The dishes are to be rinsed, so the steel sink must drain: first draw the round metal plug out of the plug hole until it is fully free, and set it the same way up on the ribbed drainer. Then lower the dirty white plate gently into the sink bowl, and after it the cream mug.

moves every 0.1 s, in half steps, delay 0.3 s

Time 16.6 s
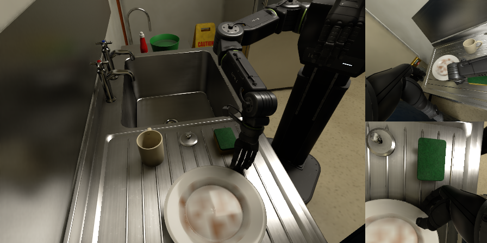C544 R536641351458559431532581550030t513518604i518561605m503561605r489561603l477563592e539582439 L578559370500600500559500581081t513510603i518411604m503410605r489410602l476412586e669513384

R482502468
R482502468m500503501
R486502474m500504501
R488502482
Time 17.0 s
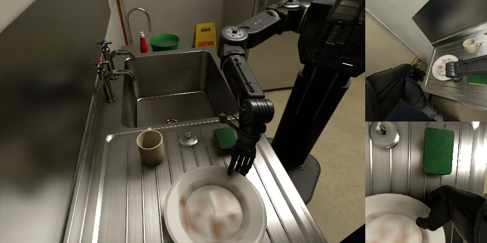C544 R533643346458559431532581550029t513518604i518561605m503558605r489561603l477563592e542584435 L578558370500600500559500581081t513510603i518411604m503410605r489410602l476412586e669513384

R494500490m500505501
Rm500506501
hold
Rm500506501
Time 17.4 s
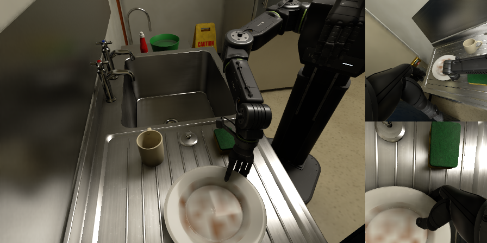C544 R531643342458559431532580550029t513518604i518561605m504558605r489561603l477563592e545585431 L578559370500600500559500581081t513510603i518411604m503410605r489410602l476412586e669513384

hold
Rm500506501
Rt500505500i500496500m500498501r500494500l500495500
Rm500497501
R500502500t500505500i500496500m500496500r500494500l500501500
Rt500504500i500496500m500495500r500494499
Rt500504500i500496500m500495500r500494499
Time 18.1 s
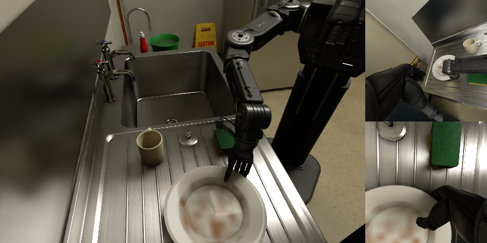C544 R530643342458559431532581550028t513519604i518560605m504559605r489560603l477562592e546585431 L578558370500600500559500581081t513510603i518411604m503410605r489410602l476412586e669513384

Rt500504500i500496500m500495500r500499499
Rt500504500i500501500m500501500
Rt500504500
Rt500504500
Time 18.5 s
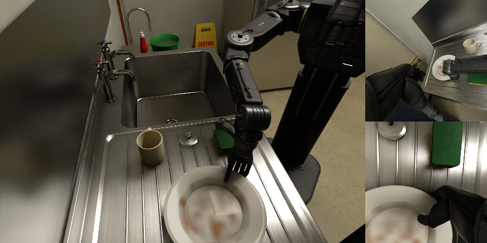C544 R530643341458559431532581550017t513525604i518555605m504553606r489553603l477562592e546585431 L578559370500600500559500581081t513510603i518411604m503410605r489410602l476412586e669513384

Rt500504500
Rt499504500r500499500
Rt499504500
Rt500504500
Rt500503500m500499500
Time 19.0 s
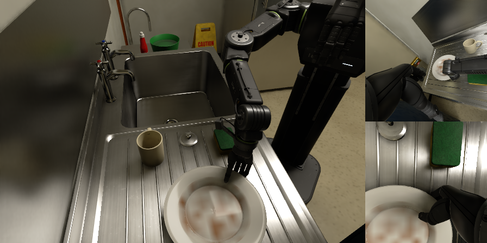C544 R530643341458559431531581550012t513530605i518556605m503555606r489555602l477563592e546585431 L578559370500600500559500581081t513510603i518411604m503410605r489410602l476412586e669513385

Rt501508497i499495499m500496499r500498499
Rt503520489i499488496m500493497r501496499l500499500
Rt505530480i499482493m500489495r501495498l500498500
Rt505528480i500482492m500489495r501494498
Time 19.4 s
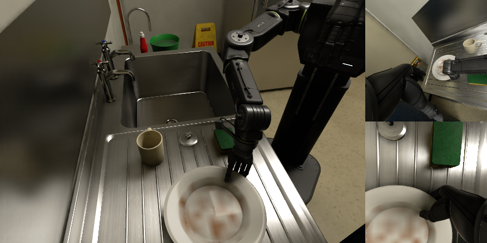C544 R530643341458559431531581550008t513534605i518556605m503555606r489555602l477563592e546585431 L578559370500600500559500581081t513510603i518411604m503410605r489410602l476412586e669513385

R504494502t504526482m501489495l500498500
R504488502496500502500t504525483l500498500
R502480502494500504500m501489495l500498500
R502472502490500506500i497482493m500488495l500498500
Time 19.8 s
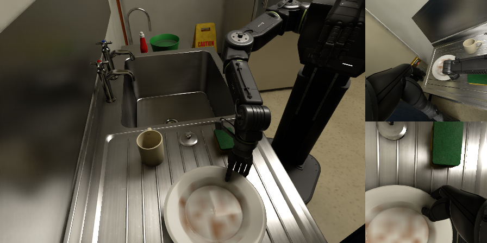C544 R530643341458559431531581550000t513543601i518552604m503552605r490554602l477561592e546585431 L578559370500600500559500581081t513510603i518411604m503410605r489410602l476412586e669513385

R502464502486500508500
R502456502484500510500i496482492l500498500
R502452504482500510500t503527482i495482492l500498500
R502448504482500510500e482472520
